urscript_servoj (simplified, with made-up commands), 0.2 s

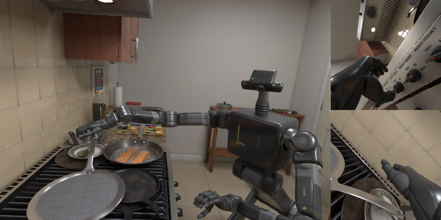R joints 90 33 -64 46 36 -52 33, 783 -404 1030, 36 -20 -91, 88 -25 40, 0, tips 65 95 79, 23 81 105, 5 84 111, -13 79 106, -32 69 91. L joints 39 25 -94 105 -78 -90 95, 442 34 830, 95 4 -30, -30 9 -95, 54, tips 15 -12 124, 21 -81 125, 4 -81 125, -12 -82 122, -28 -84 109. Torso joints 242. Base. Camera 993 549 1417, -55 -81 -22, -83 55 6
right: servoj([1.5767, 0.5720, -1.1232, 0.8005, 0.6363, -0.9036, 0.5789])
right: rq_move(255)
right: set_thumb([0.065, 0.095, 0.079])
right: set_index([0.023, 0.081, 0.105])
right: set_middle([0.005, 0.084, 0.111])
right: set_ring([-0.013, 0.079, 0.106])
right: set_little([-0.032, 0.069, 0.091])
left: servoj([0.6748, 0.4442, -1.6483, 1.8372, -1.3545, -1.5742, 1.6662])
left: rq_move(112)
left: set_thumb([0.015, -0.012, 0.124])
left: set_index([0.021, -0.081, 0.125])
left: set_middle([0.004, -0.081, 0.125])
left: set_ring([-0.012, -0.082, 0.122])
left: set_little([-0.028, -0.084, 0.109])
set_torso([0.242])
set_base([0.000, 0.000, 0.0000])

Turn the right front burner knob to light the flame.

right: set_middle([0.005, 0.084, 0.112])
left: servoj([0.6830, 0.4115, -1.7180, 1.7410, -1.4732, -1.5276, 1.8423])
left: rq_move(111)
left: set_index([0.021, -0.082, 0.125])
set_base([0.000, 0.000, 0.0004])
